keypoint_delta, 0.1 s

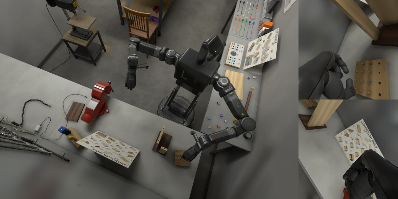R -139 1049 569, -17 98 0, 0 0 -100, 0, tips 21 44 80, 18 47 124, 6 44 74, -10 40 66, -23 39 60. L 282 1256 77, 4 98 -21, 87 7 49, 5, tips 18 -32 106, 18 -61 108, 6 -43 74, -10 -40 66, -21 -39 60. Base. Camera 1380, -1 91 41, 100 1 0

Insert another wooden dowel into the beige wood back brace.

R500500500t501499500i500501501m500500500r500500500l500500500 L514528500503500496495499493t500501500i500500500m500500500r500500500l500501500 B500500500
